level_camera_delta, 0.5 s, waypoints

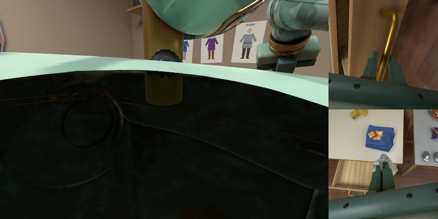R 318 53 446, 38 71 59, 89 -12 -44, 2. L 51 602 519, 55 53 65, -34 85 -40, 23. Base. Camera 1320, 0 29 96, 100 1 0

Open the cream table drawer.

R500500500500500500502 L486492486496501504519 B500500500
